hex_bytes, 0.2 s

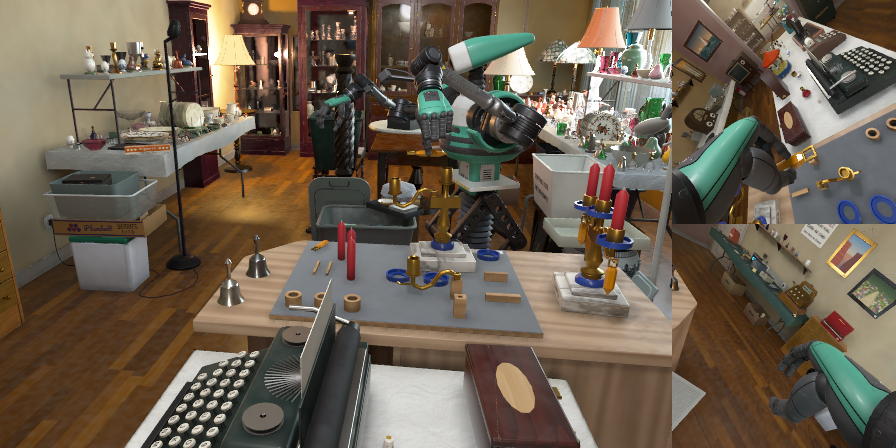R -27 288 2038, -24 96 -10, -90 -26 -34, 40, tips 15 19 124, 24 74 125, 6 74 126, -10 40 65, -21 39 60. L 214 222 1204, 7 100 -4, 1 4 100, 8, tips 13 -26 125, 16 -56 126, 6 -44 67, -10 -42 59, -21 -41 53. Base. Camera 609, 0 32 95, 100 0 0

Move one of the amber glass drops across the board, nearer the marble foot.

800800800800800800947800800800800800800800800800800800800800800800817900661807808869FFF800800800800800800800800800800800800800800800800800800
